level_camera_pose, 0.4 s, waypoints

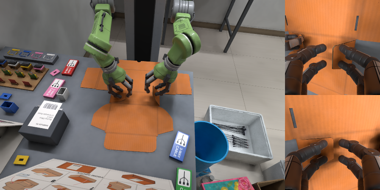R -63 605 488, 31 95 -2, 95 -31 -5, 20, tips 18 -16 146, 18 19 147, -18 19 147, -18 -18 146. L 65 570 483, -36 93 2, 93 36 -5, 23, tips 19 19 147, 18 -19 147, -18 -19 147, -18 20 147. Base. Camera 634, 3 79 62, 100 -3 0
R484651372531595498595469495020t500500500i500500500m500500500r500500500 L516643371464593502593536495023t500500500i500500500m500500500r500500500 B500500500

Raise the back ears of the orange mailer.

R484652372531595498595469495029t500490502r500495501 L509652371469595502595531495023r500498499
